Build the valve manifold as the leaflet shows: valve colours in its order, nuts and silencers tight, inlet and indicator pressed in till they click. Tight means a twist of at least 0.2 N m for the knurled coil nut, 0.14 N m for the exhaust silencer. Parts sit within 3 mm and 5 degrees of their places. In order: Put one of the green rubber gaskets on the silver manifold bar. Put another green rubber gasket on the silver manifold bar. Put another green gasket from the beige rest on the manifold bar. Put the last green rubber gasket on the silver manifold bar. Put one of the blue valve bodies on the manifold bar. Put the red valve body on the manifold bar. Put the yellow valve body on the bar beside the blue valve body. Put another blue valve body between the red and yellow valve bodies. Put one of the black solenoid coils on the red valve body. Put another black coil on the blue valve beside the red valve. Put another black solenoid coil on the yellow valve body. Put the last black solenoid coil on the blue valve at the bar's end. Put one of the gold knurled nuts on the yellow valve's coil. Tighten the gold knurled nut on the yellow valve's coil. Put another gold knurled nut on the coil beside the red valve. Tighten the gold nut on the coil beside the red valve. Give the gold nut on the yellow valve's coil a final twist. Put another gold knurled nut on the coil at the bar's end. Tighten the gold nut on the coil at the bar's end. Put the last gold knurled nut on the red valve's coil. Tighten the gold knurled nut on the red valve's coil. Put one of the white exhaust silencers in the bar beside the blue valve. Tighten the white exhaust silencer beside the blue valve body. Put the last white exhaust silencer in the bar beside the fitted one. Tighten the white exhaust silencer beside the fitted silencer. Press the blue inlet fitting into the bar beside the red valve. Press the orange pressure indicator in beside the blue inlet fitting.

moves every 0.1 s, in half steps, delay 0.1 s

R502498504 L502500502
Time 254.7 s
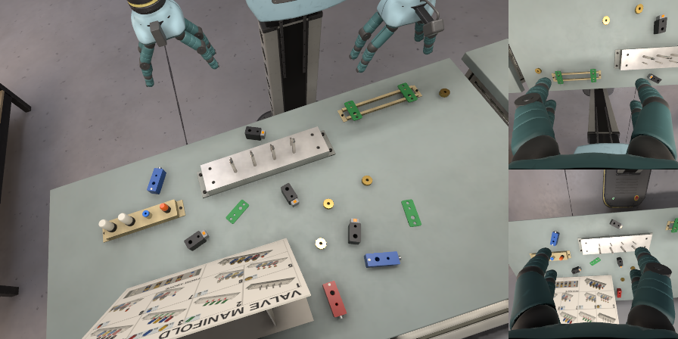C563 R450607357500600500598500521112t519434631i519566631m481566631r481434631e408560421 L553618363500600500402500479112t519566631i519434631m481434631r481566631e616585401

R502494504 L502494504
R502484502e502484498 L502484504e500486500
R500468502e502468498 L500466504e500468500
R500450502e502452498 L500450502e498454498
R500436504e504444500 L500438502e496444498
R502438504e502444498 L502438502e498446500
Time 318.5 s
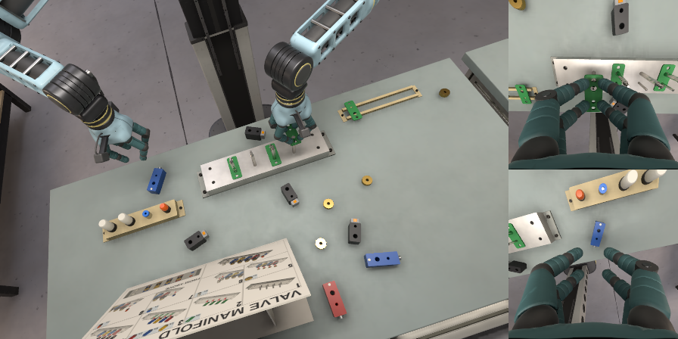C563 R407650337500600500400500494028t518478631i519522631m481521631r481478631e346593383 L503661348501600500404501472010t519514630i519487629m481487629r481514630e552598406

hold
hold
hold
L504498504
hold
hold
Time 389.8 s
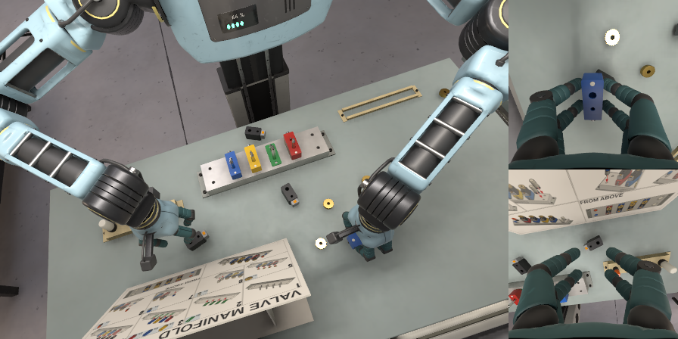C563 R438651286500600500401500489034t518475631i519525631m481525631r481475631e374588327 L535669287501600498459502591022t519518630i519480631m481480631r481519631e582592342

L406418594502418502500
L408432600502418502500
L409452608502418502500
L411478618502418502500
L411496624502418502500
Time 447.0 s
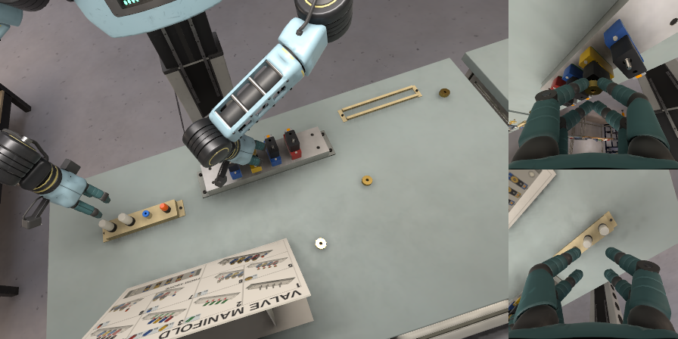C563 R387651305500600500406500535033t518476631i519525631m481525631r481476631e326592350 L477663339527588539417500556010t519513630i519487630m481493628r481506628e519589364

L510498508502646498500
L510498506502646498500e502454494
L512498501500646496500
L512498499500646496500
L510498500500638498500
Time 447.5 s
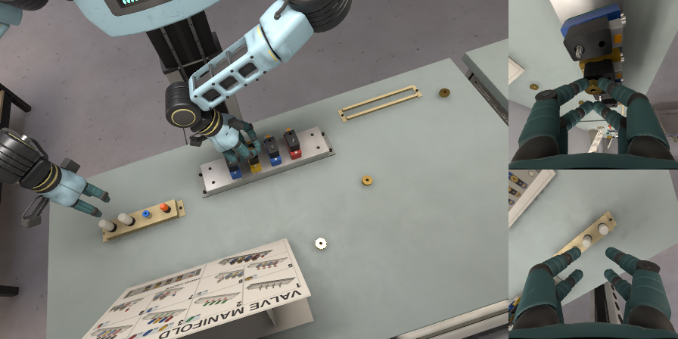C563 R387651305500600500406500535033t518476631i519525631m481525631r481476631e326593350 L477663339548588495510501600010t519513630i519487630m481493628r481506628e517581362

L510500498502598498500
L510500498
hold
L510498496500504498500
hold
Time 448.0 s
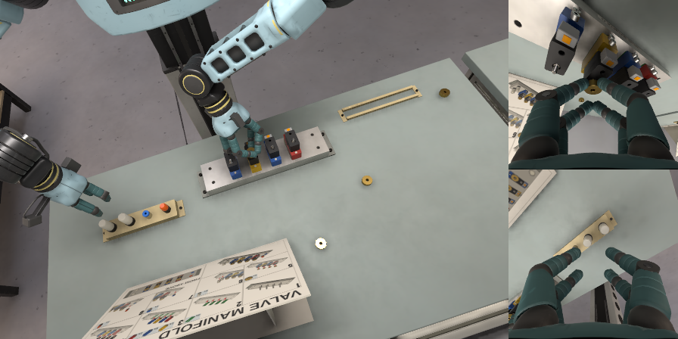C563 R388651305500600500406500535033t518476631i519525631m481525631r481476631e326593350 L477663338535588468567500574010t519513630i519487630m481493628r481506628e522574364

hold
L516500491502498504500t499496498i501508497m500503499r500497499
L519500487506488508500t500499499i500503499m500501499r500499499
L522498489504452508500t500501500i500499500m500499500r500501500
L520496495502410504500t500503500i500497500m500497500r500503500
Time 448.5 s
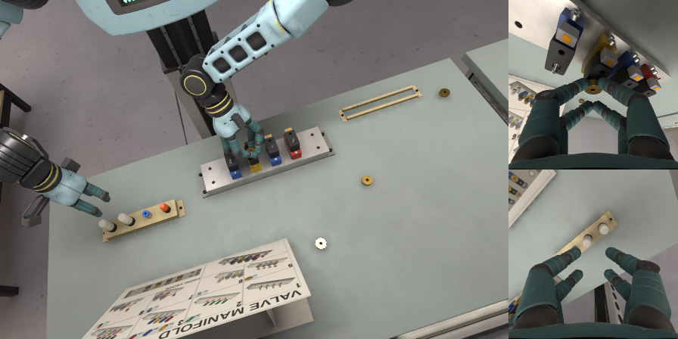C563 R387651305500600500406500535033t518476631i519525631m481525631r481476631e326593350 L477663338534589470567500574011t520514630i519486630m481493628r481507628e523573365

L518496499500378500500t499504500i500496500m500495500r500505500
L512498505500364500500t499511500i500490500m500486502r500515502
L507498512500360500500t498511500i500489500m500485502r500515502
L499498516500360500500t499509500i500494500m500488502r500512502
L495498518500362498500t499502500i500499500m500493501r500507501
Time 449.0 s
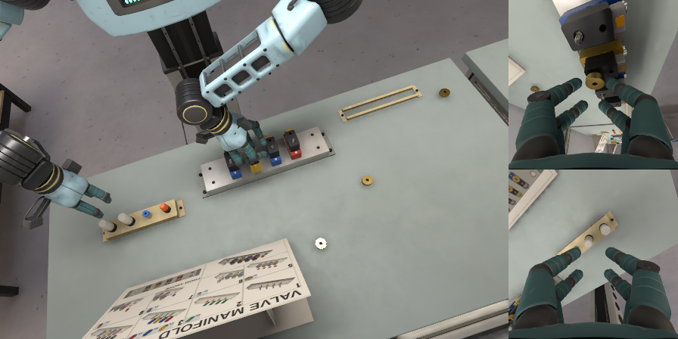C563 R388651304500600500406500535033t518476631i519525631m481525631r481476631e326593350 L480663338543590504492500600034t519525631i519475631m481482630r481518630e521580364

L493498514500362498500t500498500m500496501r500504501
L493500512500362500500
L492500508500360500500
L494500506500360500500
L492500504500360500500
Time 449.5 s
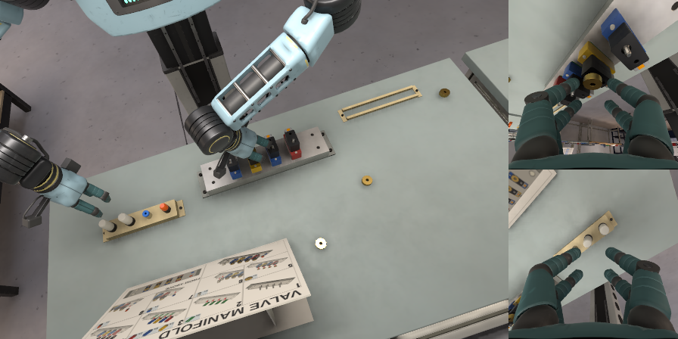C563 R388651305500600500406500535033t518476631i519525631m481525631r481476631e326593350 L478662342519590539410500544037t518527631i519473631m481474631r481525631e523587366

L490500502498362500500
L490500500498362500500
L492498498500362502500e569504561
L494498496500360502500
L496500494500360502500
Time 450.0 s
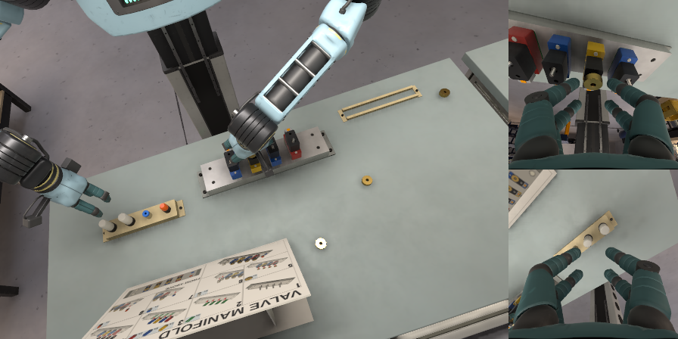C563 R388651305500600500406500535033t518476631i519525631m481525631r481476631e326593350 L475663342477590536416500446036t518526631i519474631m481474631r481526631e536590376

L496500492500360502500
L498498492498360502500
L500498492498360502500
L502498492498360502500
L502498492500362502500
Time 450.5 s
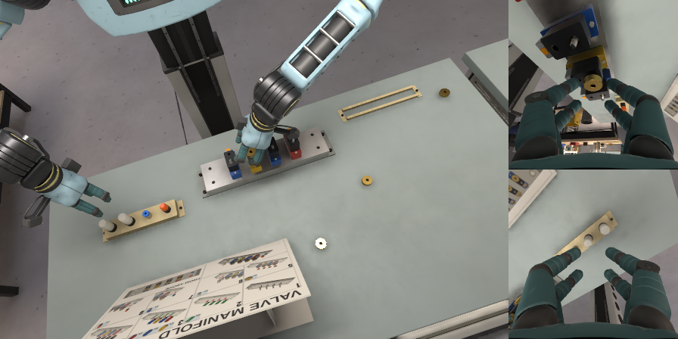C563 R388651305500600500406500535033t518476631i519525631m481525631r481476631e326593350 L474663339458591498504500400036t518526631i519474631m481474631r481526631e549589391

L504500494500362502500
L506502494498360502500e492534504
L508502496498358502500
L508500496496366502500
L506498498498404500500
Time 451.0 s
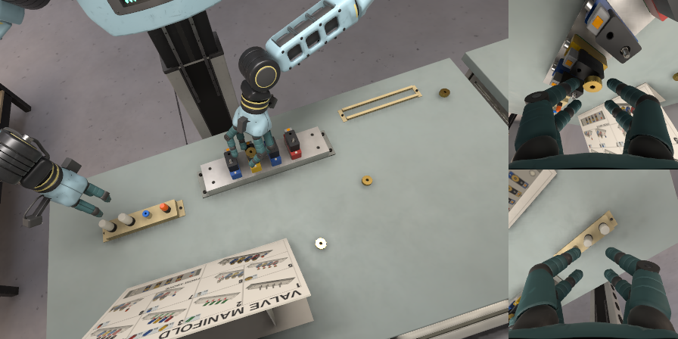C563 R388651305500600500406500535033t518476631i519525631m481525631r481476631e326593350 L475663336479591463587500451036t518526631i519474631m481474631r481526631e550594395

L504498500498448500500
hold
hold
hold
L500498502t500495500i500505500m500506500r500494500
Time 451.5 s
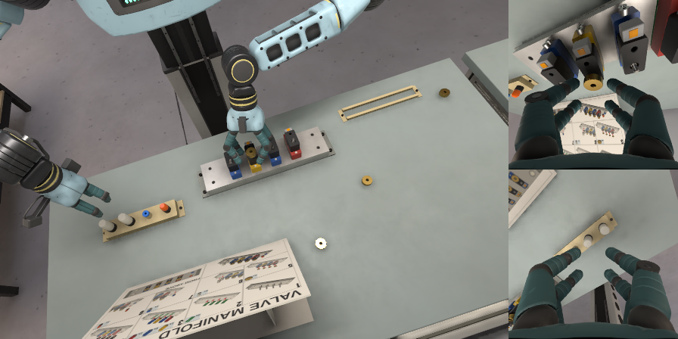C563 R388651305500600500406500535033t518476631i519525631m481525631r481476631e326593350 L476663335496590457600500491036t518526631i519474631m481474631r481526631e546600393

L500498500500504498500t500489500i500512500m500512500r500488500
L498498500500512498500t500489500m500512500r500488500
L498500502500526498500t500497500i500503500m500502500r500498500e510482504
L496500504500554500500t500497499i500506498m500504498r500496498
L494500504500582500500t500493497i500512495m500508496r500492496
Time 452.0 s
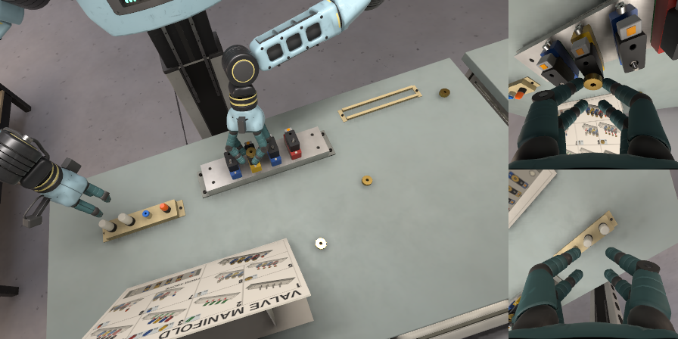C563 R388651305500600500406500535033t518476631i519525631m481525631r481476631e326593350 L476663335494590457599499485022t518519632i519480632m481484631r481515631e546599393

L494500506500610500500t500491496i500514494m500512495r500488495
L492498508500626500500r500491496e520448505
L494498510500636502500t500490497i500515495m500507498r500493498
L497498512500638502500m500504499r500496499
L499498512500640502500
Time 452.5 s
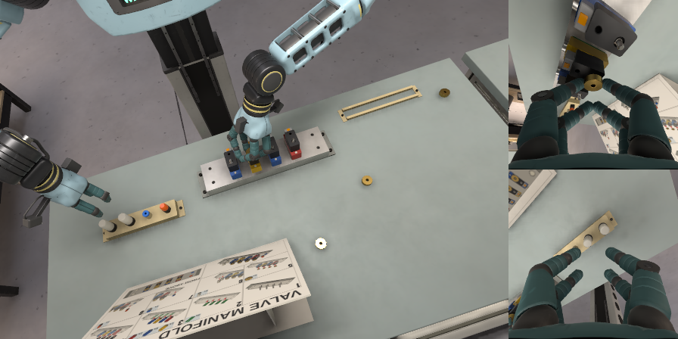C563 R388651305500600500406500535033t518476631i519525631m481525631r481476631e326593350 L474663337467591474561499421020t518518630i519482630m481493627r481507627e550590395

L501498512500640500500
L501498512500642500500
L505498514502642500500
L507498512502642502500
L509498512502640500500
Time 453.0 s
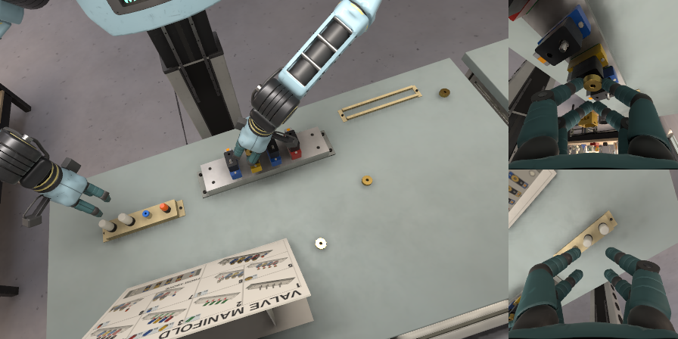C563 R388651305500600500406500535033t518476631i519525631m481525631r481476631e326593350 L473663340460591515463500407020t518517630i519481631m481493628r481506627e544589385

L510498510500640500500
L510498508500640498500
L512498505500640498500e427486439
L512498503500640498500
L512498501500640498500
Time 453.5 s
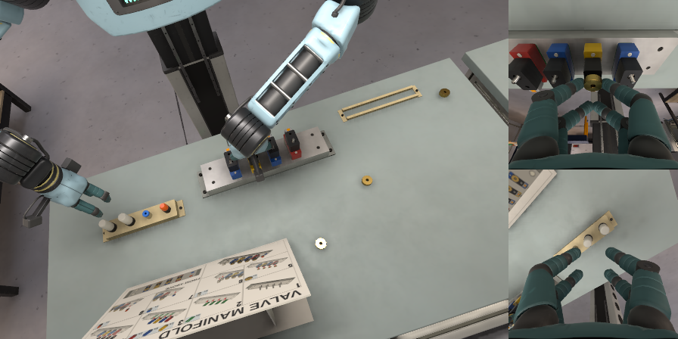C563 R388651305500600500406500535033t518476631i519525631m481525631r481476631e326593350 L476663342493590542401500484020t518518631i519481631m481493628r481506627e530589371

L512498497500640498500
L512498495500640498500
L510498494500640498500
L508498492500640498500
L506498492500640498500
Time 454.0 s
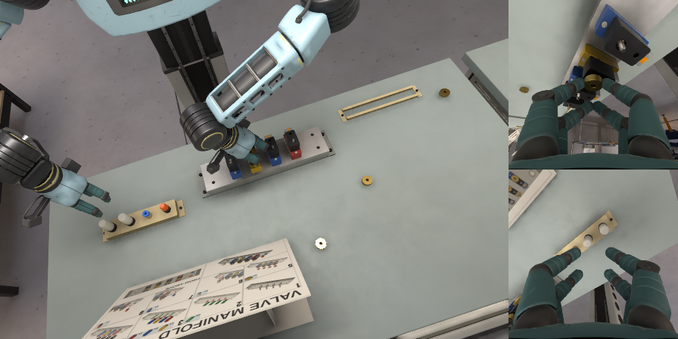C563 R388651305500600500406500535033t518476631i519525631m481525631r481476631e326593350 L479663341533590528436500576020t518518631i519482631m481493628r481506627e521585364

L504498490502640500500
L502498490502638500500
L500498490500638500500
L498498492500630498500
L498498496500594498500
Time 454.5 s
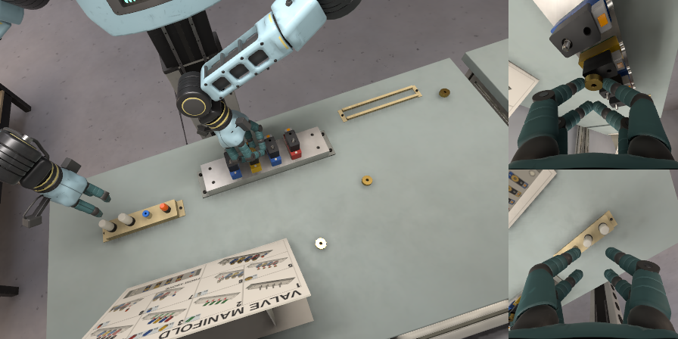C563 R388651305500600500406500535033t518476631i519525631m481525631r481476631e326593350 L480663337541590486533500594020t519519631i519482631m481493628r481506627e522577364

hold
hold
hold
hold
L502500502500496502500t500495498i500507497m500502499r500498499
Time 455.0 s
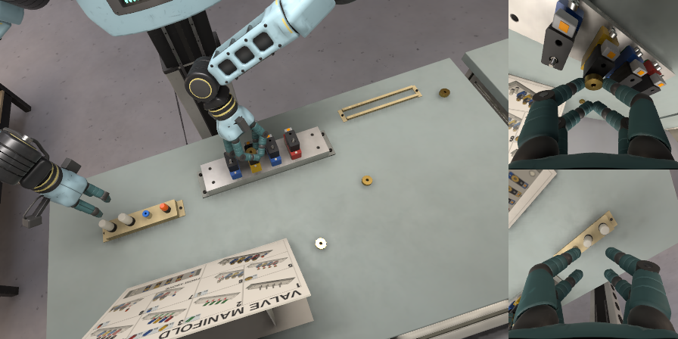C563 R388651305500600500406500535033t518476631i519525631m481525631r481476631e326593350 L479663336533590470568499573020t519518631i519482631m481493628r481506627e524573365

L502498502500488502500t500501500i500501500m500501500r500501500
L504498504500452502500t500502500i500498500m500498500r500502500
L504496508500412502500t500504500i500496500m500496500r500504500
L505496512500378500500t500508500i500492500m500487502r500512502
L503496514500366500500m500485503r500514503
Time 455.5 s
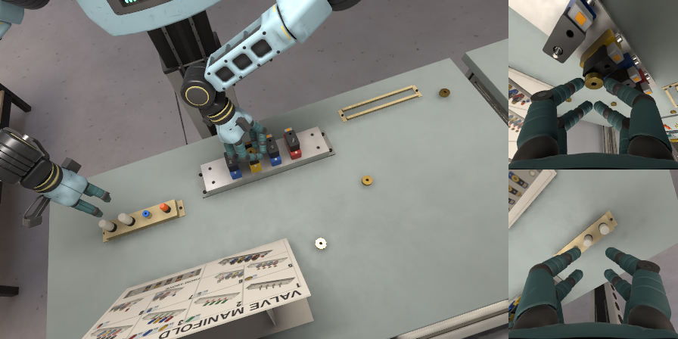C563 R388651305500600500406500535033t518476631i519525631m481525631r481476631e326593350 L480663337539590482542500591027t519522631i519479631m481491628r481510628e523575365

L501498514500362500500t500503500i500496500m500487503r500513503
L499500516498362500500t500499500m500492502r500509502
L497500514498360500500m500495501
L497500514498360500500
L495500512500362500500
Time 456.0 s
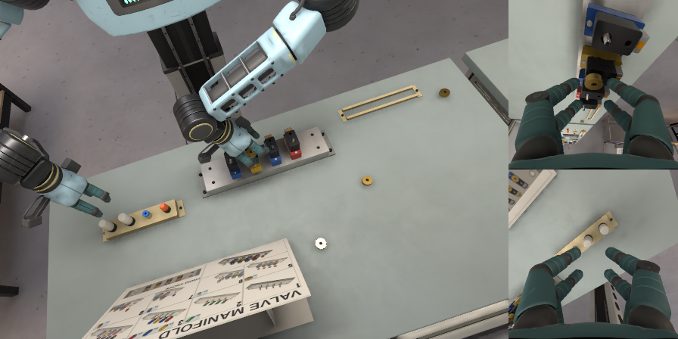C563 R388651305500600500406500535033t518476631i519525631m481525631r481476631e326593350 L479662340536590524444500583036t519526631i519474631m481476631r481525631e520583364

L492500510500362500500r500501500e531522521
L490500506500362502500e543514528
L490500504500360502500
L490500500498360502500
L492500500500360500500
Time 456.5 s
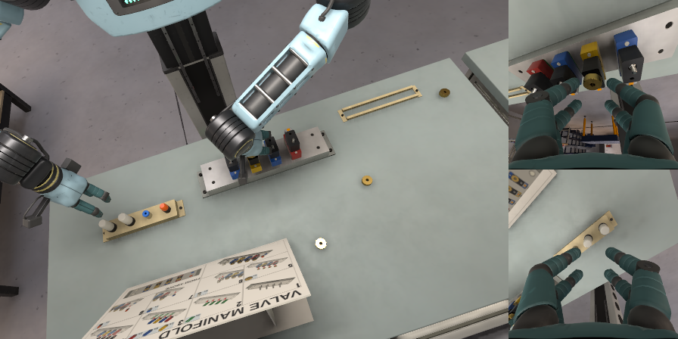C563 R388651305500600500406500535033t518476631i519525631m481525631r481476631e326593350 L476663342502590543400500505036t519526631i519474631m481475631r481526631e527588369

L492498498500362500500
L494498496500362502500
L496498494498360502500
L496498492498360502500
L498498492498360502500e551486566
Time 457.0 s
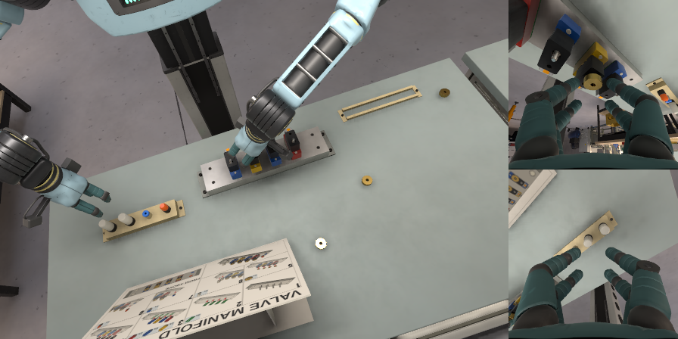C563 R388651305500600500406500535033t518476631i519525631m481525631r481476631e326593350 L474663340463591520454500411036t519526631i519474631m481474631r481526631e542590382

L500500492500362502500e541490558
L502498492500362502500e530492547
L502498492500362502500
L504500494498360502500
L506502494498360502500
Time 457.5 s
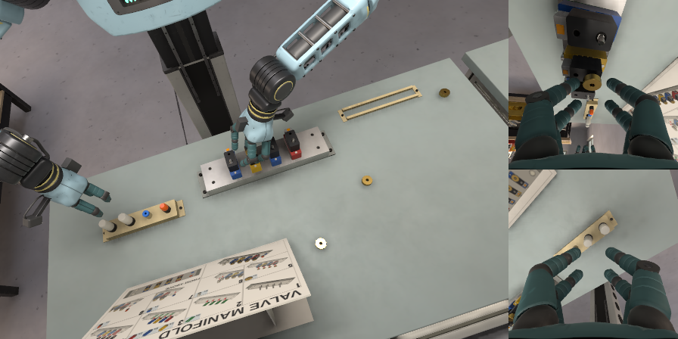C563 R388651305500600500406500535033t518476631i519525631m481525631r481476631e326593350 L474663337464591478551500414036t519526631i519474631m481474631r481526631e550588394

L508502496496358502500e480552491
L508500496496366502500e467554475
L506498498496404500500
L504498500498448500500
hold
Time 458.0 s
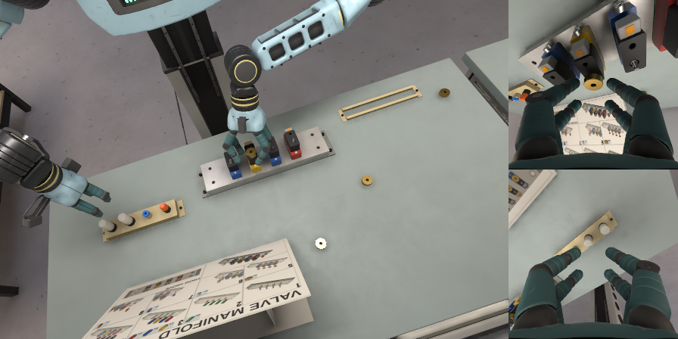C563 R388651305500600500406500535033t518476631i519525631m481525631r481476631e326593350 L476663335494590457599500487036t519526631i519474631m481474631r481526631e547597393

hold
hold
L502498502t500494500i500506500m500506500r500494500
L502498502500502500500t500488500i500512500m500512500r500488500
L500498502500512500500t500488500i500512500m500512500r500488500
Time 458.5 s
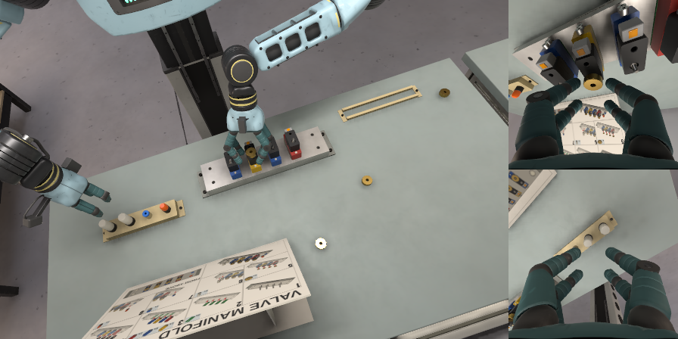C563 R388651305500600500406500535033t518476631i519525631m481525631r481476631e326593350 L476663335496590457600500491030t519523631i519477631m481477631r481523631e546599392

L498500502500526500500t500498499i500504499m500504499r500496499
L496500504500554500500t500496497i500508496m500505497r500495497
L494500504500582500500t500492496i500514494m500509495r500491495
L494500506500610500500t500491497m500510496r500490496e525450515
L492498510500626500500t500491497i500515495m500508497r500492497
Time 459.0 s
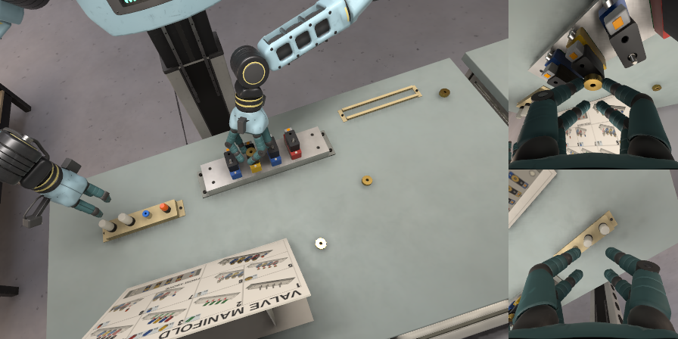C563 R388651305500600500406500535033t518476631i519525631m481525631r481476631e326593350 L475663335482590461591500458020t519518630i519481631m481490628r481510628e548596394

L494498510500636500500
L497498512500638500500
L499498512500640500500
L501498512500640502500
L503498512500640502500
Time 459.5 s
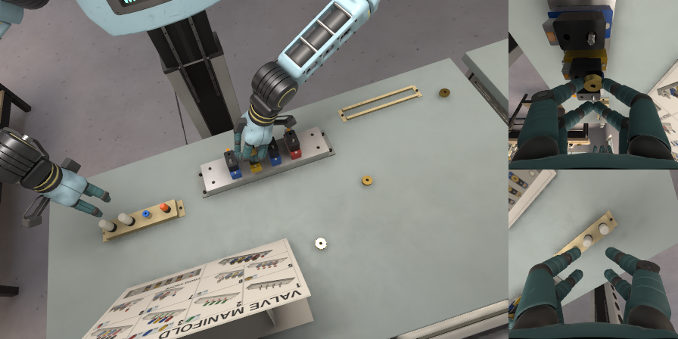C563 R388651305500600500406500535033t518476631i519525631m481525631r481476631e326593350 L473663338458591494514500401020t519518630i519481631m481493627r481507627e549587392

L505498514502640502500
L507498512502642500500
L509498512502642500500
L510498510500640500500e429494429
L512498507500640500500
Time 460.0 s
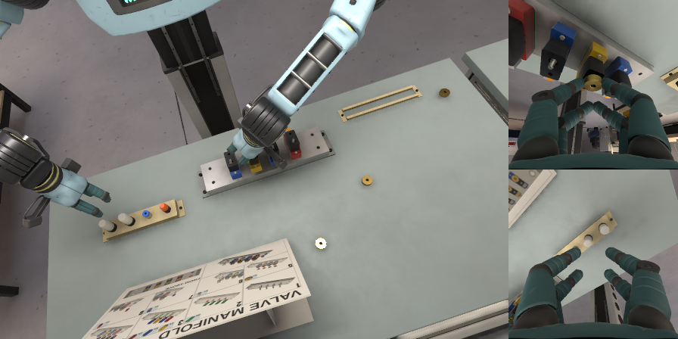C563 R388651305500600500406500535033t518476631i519525631m481525631r481476631e326593350 L474663341473590534422500437020t519518630i519481631m481493627r481507627e539589379

L512498505500640498500
L512498503500640498500
L512498501500640498500
L512498499500640498500
L512498495500640498500
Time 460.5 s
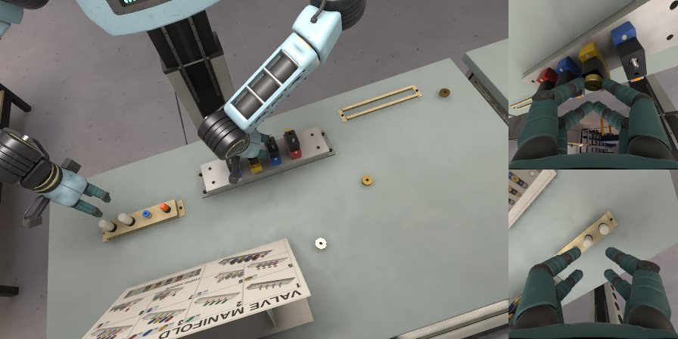C563 R388651305500600500406500535033t518476631i519525631m481525631r481476631e326592350 L478663342515590541406500534020t519518630i519482631m481493627r481507627e525587367

L510498494500640500500
L508498492500640500500
L508498492500638500500
L504498490500638500500
L502498490500638498500
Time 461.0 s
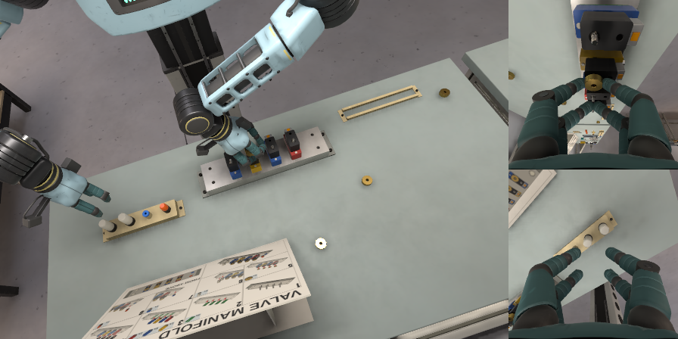C563 R388651305500600500406500535033t518476631i519525631m481525631r481476631e326593350 L480663340542590512472500596020t519518630i519482631m481493627r481507627e520582363

L500498490500638498500
L498498492500632498500
L498498496502594500500
hold
hold
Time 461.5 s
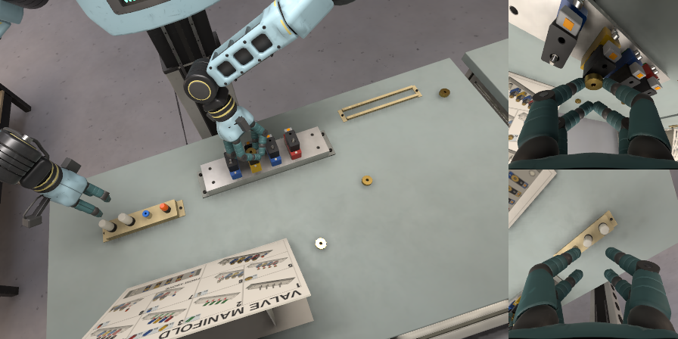C563 R388651305500600500406500535033t518476631i519525631m481525631r481476631e326593350 L479663336533590471566500575020t519518630i519482631m481493627r481507627e524573365

hold
hold
Lt500493498i500511496m500502499r500498499
L502498502500488500500t500498500i500504499m500501500r500499500
L504496504498452500500t500501500i500499500m500499500r500501500
L506496508498410500500t500503500i500497500m500497500r500503500
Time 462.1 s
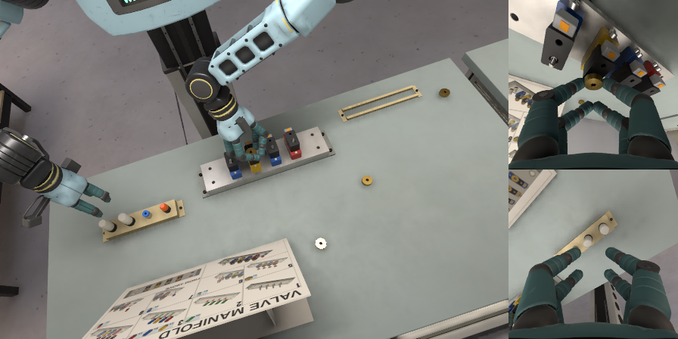C563 R388651305500600500406500535033t518476631i519525631m481525631r481476631e326592350 L479663336533590471567500574021t519519631i519482631m481493627r481507627e524572365

L505496512498380500500t500505499i500495499m500495500r500505500
L503498514500366502500t500508500i500493500m500487503r500513503
L501500516500362502500m500486503r500514503
L499500516500362502500t500502500i500497500m500488503r500512503
L497500514500362500500m500492502r500508502e500530504
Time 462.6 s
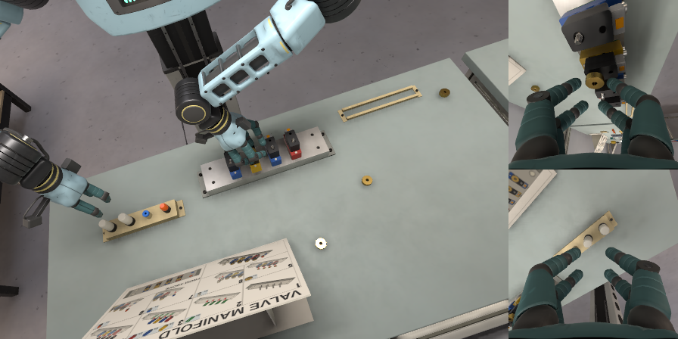C563 R388651305500600500406500535033t518476631i519525631m481525631r481476631e326592350 L480663339543590503492500600036t519527631i519475631m481483629r481518629e520580363

L497500512500362500500t499498500e508528508
L494500510500360500500e523520515
L492498508498360500500e535522522
L490500506498360500500m500499500e545520530
L490500504500362500500e554518538
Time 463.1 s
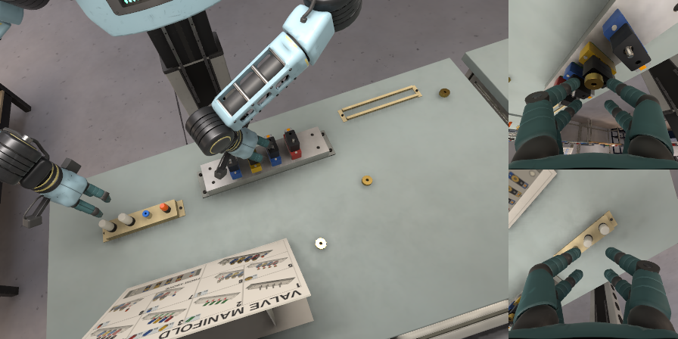C563 R388651305500600500406500535033t518476631i519525631m481525631r481476631e326593350 L478663342519590539410500544035t518526631i519474631m481475631r481525631e523586366

L490500502500362502500
L492498500500362502500
L492498498500360502500
L494498496500360502500
L496500494498360502500
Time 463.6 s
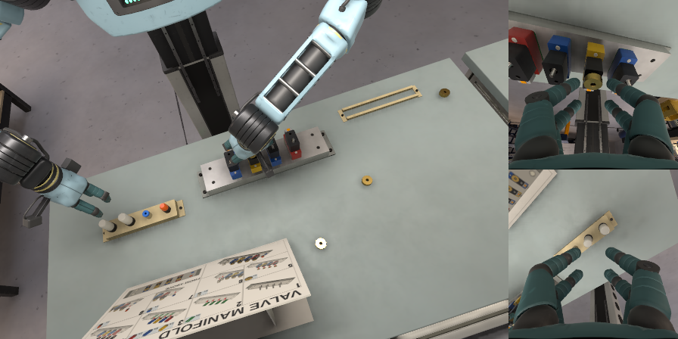C563 R388651305500600500406500535033t518476631i519525631m481525631r481476631e326593350 L475663342481590539411500455035t518526631i519474631m481474631r481526631e536589376

L496500492498362500500
L498498492498360502500e549486564
L498498492500360502500
L502498492498360504500
L502498494498362504500
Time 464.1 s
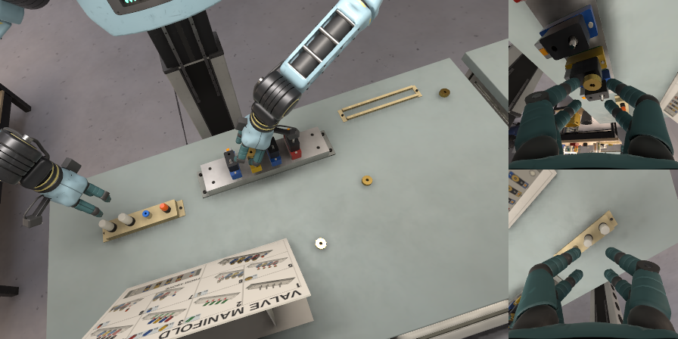C563 R388651305500600500406500535033t518476631i519525631m481525631r481476631e326592350 L474663338458591498504500400035t518526631i519474631m481474631r481526631e548587390

L504500494498362502500
L506500494500360502500
L508502494498360502500e479552489
L510500496496366502500e467552473
L506498498496404500500e473540475
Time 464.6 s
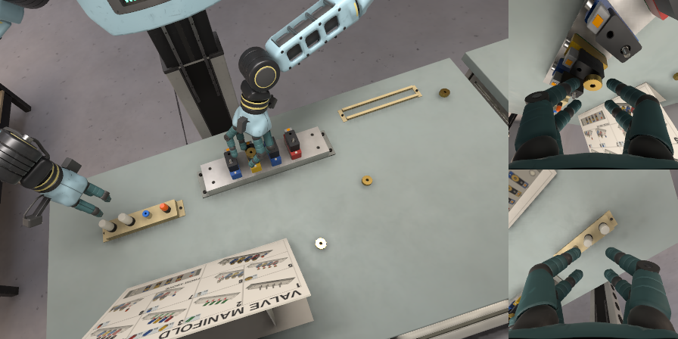C563 R388651305500600500406500535033t518476631i519525631m481525631r481476631e326593350 L475663336479591463587500451035t518526631i519474631m481474631r481526631e549592394

L504498500498448500500
hold
hold
hold
Lt500495500i500505500m500506500r500494500
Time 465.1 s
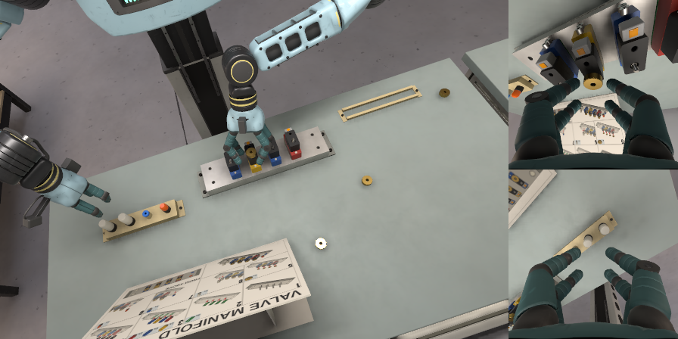C563 R388651305500600500406500535033t518476631i519525631m481525631r481476631e326593350 L476663335496590456600500491035t518526631i519474631m481474631r481526631e546598391

L500500502500502498500t500489500i500511500m500512500r500488500
L498500502500510500500t500489500i500511500m500512500r500488500
L498500504500524500500t500499500i500502500m500502499r500498499
L496500504500554500500t500498499i500506498m500504498r500496498
L494500504500582500500t500494497i500511495m500508496r500492496e523462517
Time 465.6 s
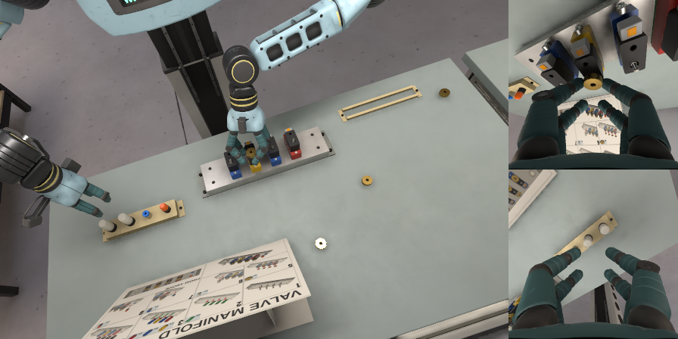C563 R388651305500600500406500535033t518476631i519525631m481525631r481476631e326593350 L476663335494590457599500486022t518519631i519480632m481484631r481515631e546597392

L494500506500610500500t500491496i500514494m500512495r500489495
L492498508500626500500i500513495m500509496
L494498510500636500500t500490497i500514495m500506498r500494498
L497498512500638500500
L499496512500640502500
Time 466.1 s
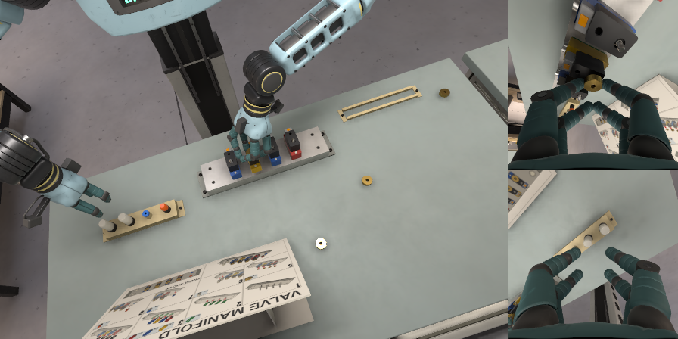C563 R388651305500600500406500535033t518476631i519525631m481525631r481476631e326593350 L474664337467591474561499421020t518518630i519482630m481493627r481507627e550589394

L501498512500640502500
L501498514502642502500
L503498514502642500500
L507498514502642500500e439504427
L509498512500640500500e433500427
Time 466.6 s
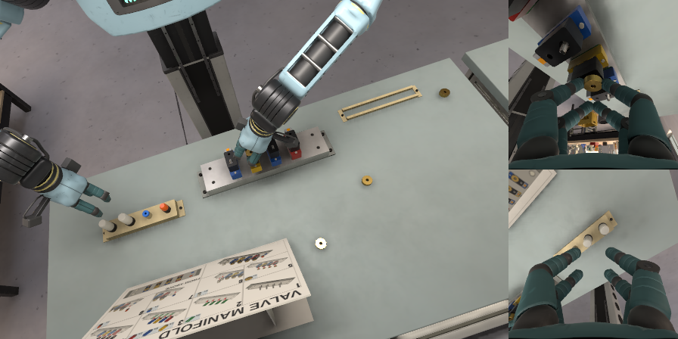C563 R388651305500600500406500535033t518476631i519525631m481525631r481476631e326593350 L473664340460590515464500407020t518518630i519481631m481493627r481506627e544588384

L510498510500640500500e429492429
L510498510500640500500e427492435
L512498505500640498500
L512498503500640498500
L512498501500640498500
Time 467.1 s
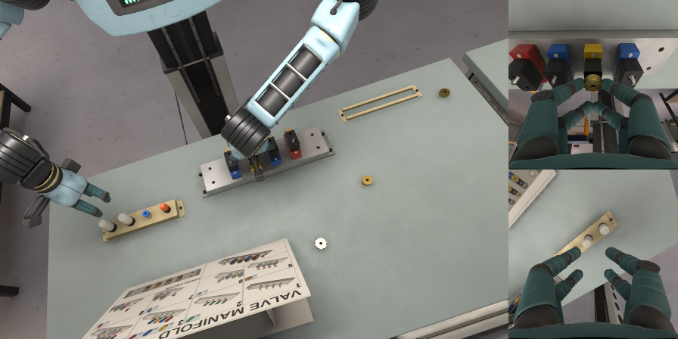C563 R388651305500600500406500535033t518476631i519525631m481525631r481476631e326593350 L476664342489590542403500474020t518518630i519481631m481493627r481506627e530587370

L512498499500638498500
L512498497500638500500
L512498493500638500500
L510498492500640498500
L508498492500640498500
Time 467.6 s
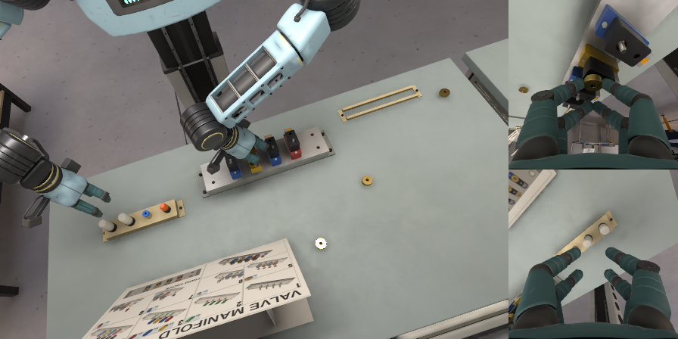C563 R388651305500600500406500535033t518476631i519525631m481525631r481476631e326593350 L479664341533590528435500576020t518518630i519482631m481493627r481506627e520583364

L504498490500640498500
L502498490502638498500
L500498490502638500500
L498498492502630500500
L498498496500592500500
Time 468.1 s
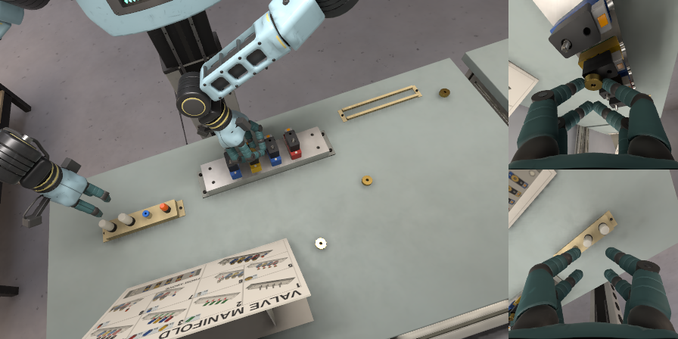C563 R388651305500600500406500535033t518476631i519525631m481525631r481476631e326593350 L480663338542590486533500595020t518518631i519482630m481493627r481506627e521576364

L498498498500548500500
hold
hold
hold
L502500502t500493498i500510497m500502499r500498499
